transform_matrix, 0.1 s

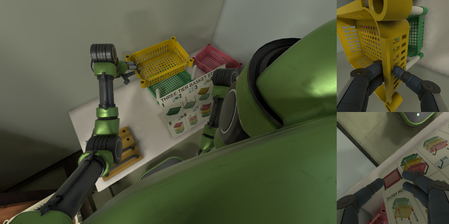R 240 -481 210, 2 -6 -100, 57 82 -4, 33, tips 0 -25 145, 12 25 146, -12 25 146. L 607 -158 288, 16 -69 -70, 14 72 -68, 0, tips 0 8 143, 12 -6 146, -12 -7 146. Base. Camera 85 -33 905, 35 -22 -91, -52 -85 0
right matrix: -0.822 0.569 0.020 0.240 0.567 0.821 -0.063 -0.481 -0.052 -0.041 -0.998 0.210; gripper: 0.033; thumb: 0.000 -0.025 0.145; index: 0.012 0.025 0.146; middle: -0.012 0.025 0.146
left matrix: -0.978 0.139 0.158 0.607 -0.010 0.720 -0.694 -0.158 -0.210 -0.680 -0.703 0.288; gripper: 0.000; thumb: 0.000 0.008 0.143; index: 0.012 -0.006 0.146; middle: -0.012 -0.007 0.146
base: 0.000 0.000 0.000

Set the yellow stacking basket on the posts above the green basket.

right matrix: -0.822 0.569 0.020 0.240 0.567 0.821 -0.064 -0.481 -0.053 -0.041 -0.998 0.210; middle: -0.012 0.025 0.147
left matrix: -0.973 0.065 0.220 0.597 -0.105 0.726 -0.680 -0.207 -0.204 -0.685 -0.700 0.274; thumb: 0.000 -0.018 0.127; index: 0.012 0.020 0.130; middle: -0.012 0.020 0.131
